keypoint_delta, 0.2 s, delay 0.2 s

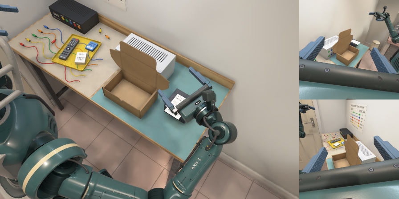R 90 587 428, -53 7 84, 80 -27 53, 110. L -516 584 704, 100 7 -5, -5 7 -100, 110. Base. Camera 1002, 1 85 53, 100 -1 0

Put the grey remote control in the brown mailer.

R501500500 L501500500 B503508496
